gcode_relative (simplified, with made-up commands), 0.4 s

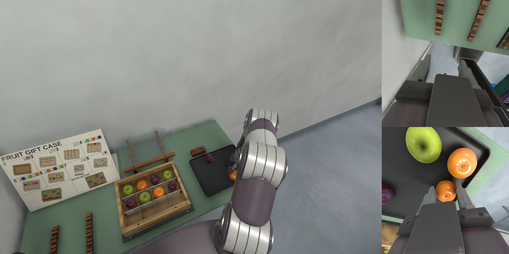R 346 -441 40, 0 0 -100, -82 -58 0, 50. L 244 406 169, -1 0 -100, 0 -100 0, 70. Base. Camera 15 -33 884, 63 -28 -72, -40 -92 0

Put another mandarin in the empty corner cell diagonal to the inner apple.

T1 G91 G1 X0.4 Y9.4 Z68.2 A0.0 B0.0 C0.0 S47.9
T2 G91 G1 X-0.1 Y-0.4 Z0.2
